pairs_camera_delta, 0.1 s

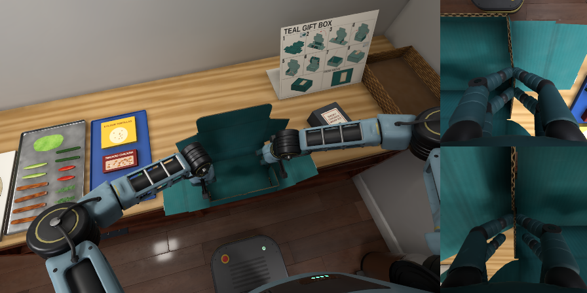R 184 40 806, -3 22 97, -97 21 -8, 0, tips 19 -5 130, 19 8 130, -19 22 131, -19 -21 131. L -60 116 761, 1 38 92, -98 21 -7, 0, tips 18 3 131, 19 -6 131, -19 -4 129, -19 5 129. Base. Camera 1681, -2 -42 -91

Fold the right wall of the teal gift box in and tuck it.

R: position x=-1 y=-3 z=-3 rotation rx=-0.2 ry=+0.0 rz=+0.0 thumb thumb_x=-1 thumb_y=+0 thumb_z=+0 index index_x=+0 index_y=-3 index_z=-1 middle middle_x=+0 middle_y=+0 middle_z=+0 ring ring_x=+0 ring_y=+0 ring_z=+0 | L: position x=-1 y=+2 z=+9 rotation rx=-0.4 ry=+0.1 rz=+0.0 thumb thumb_x=+1 thumb_y=-6 thumb_z=-2 index index_x=+0 index_y=+9 index_z=-4 middle middle_x=+0 middle_y=+6 middle_z=-2 ring ring_x=+0 ring_y=-6 ring_z=-2 | base forward=+0 left=+0 turn_left=+0.0
